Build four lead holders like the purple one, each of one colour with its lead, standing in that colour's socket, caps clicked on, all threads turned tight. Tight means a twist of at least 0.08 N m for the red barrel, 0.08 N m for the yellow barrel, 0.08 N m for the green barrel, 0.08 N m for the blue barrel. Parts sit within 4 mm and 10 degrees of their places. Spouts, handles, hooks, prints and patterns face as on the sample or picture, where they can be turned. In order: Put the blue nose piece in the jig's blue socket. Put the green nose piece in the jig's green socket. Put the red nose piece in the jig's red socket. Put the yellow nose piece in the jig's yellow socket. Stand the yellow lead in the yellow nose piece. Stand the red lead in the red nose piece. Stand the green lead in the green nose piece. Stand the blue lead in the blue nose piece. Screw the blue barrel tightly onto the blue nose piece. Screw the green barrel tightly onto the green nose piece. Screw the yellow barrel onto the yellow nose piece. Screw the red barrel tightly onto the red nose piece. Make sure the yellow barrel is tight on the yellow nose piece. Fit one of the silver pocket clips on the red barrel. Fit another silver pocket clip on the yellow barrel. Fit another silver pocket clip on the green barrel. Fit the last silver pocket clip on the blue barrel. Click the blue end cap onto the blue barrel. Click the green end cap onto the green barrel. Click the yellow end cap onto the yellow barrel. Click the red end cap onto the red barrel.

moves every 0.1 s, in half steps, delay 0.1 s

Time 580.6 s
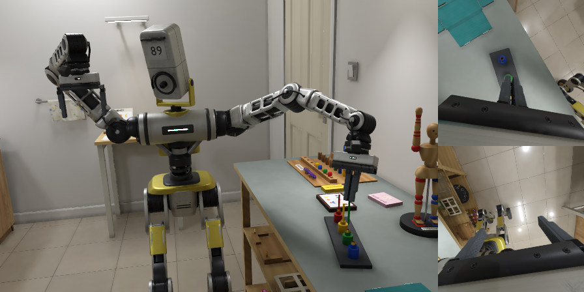C514 R392543538500600500401500487110e353510595 L584603487477593470420500560004e563540566

L501534502
L500532500
L500538500
L500540500
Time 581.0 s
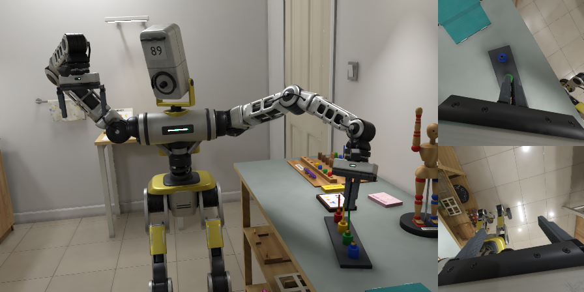C514 R391543538500600500401500487110e353510595 L584610488478593470420500560004e563542566

L500534500
L500522500
L500512500
hold
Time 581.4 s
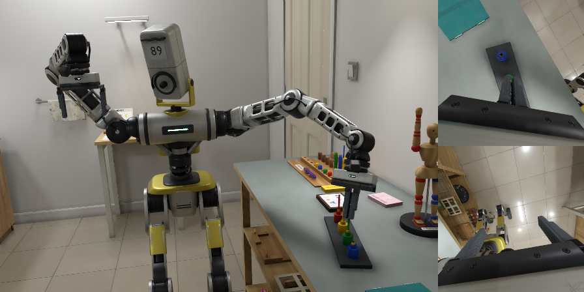C514 R392543538500600500401500487110e353510595 L584617487478593470420500560004e564545565

hold
L500500500500500500513
hold
hold
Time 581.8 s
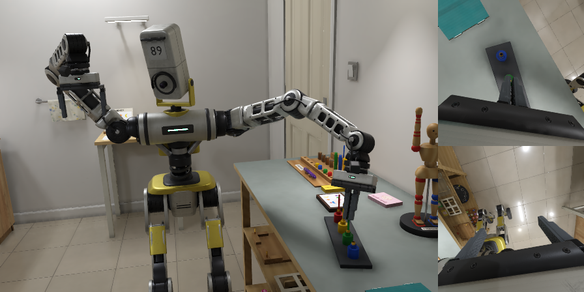C514 R391543538500600500401500487110e353510595 L584617488478593470420500560012e564545565

L500500500
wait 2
L500480500
L502460506
L508454529503500497500
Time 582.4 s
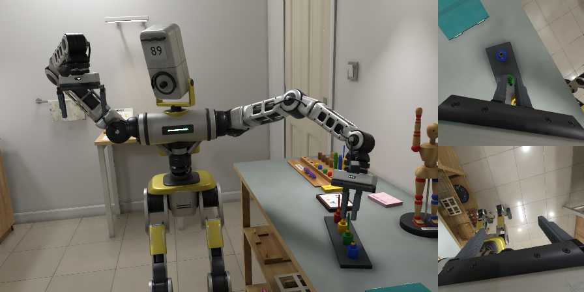C514 R392543537500600500401500487110e353510595 L584616488478593470420500560017e564545565

L519462557509500495500
L527474584508500494500
L532488603508500494500
L532498611509500495500
